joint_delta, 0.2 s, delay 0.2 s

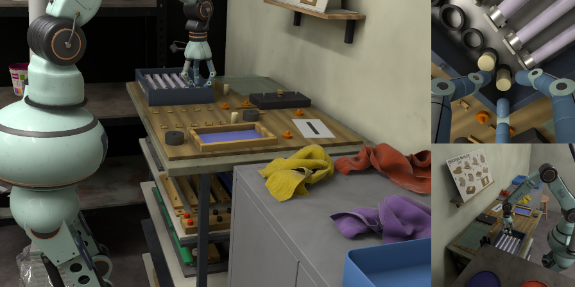R joints -24 28 108 -3 39 5, 437 197 72, 2 1 -100, 93 36 2, 38, tips 0 -26 147, 23 13 147, -25 14 146. Torso joints 315. Base. Camera -3 -1356 495, 29 88 -37, 95 -30 3

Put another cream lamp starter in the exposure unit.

R500547360506597489501t500499499i500501500m501499501
